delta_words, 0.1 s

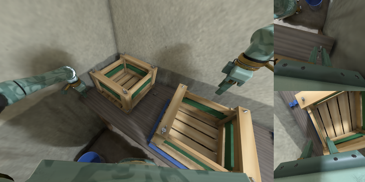R 374 306 267, 0 100 0, -67 0 -74, 44. L -386 537 403, 0 100 0, -84 0 54, 16. Base. Camera 1382, 0 77 64, 100 0 0

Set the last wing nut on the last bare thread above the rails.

R left 39 down 10 away 30 ccw 2 L up 49 near 3 ccw 1 close 16 B500500500
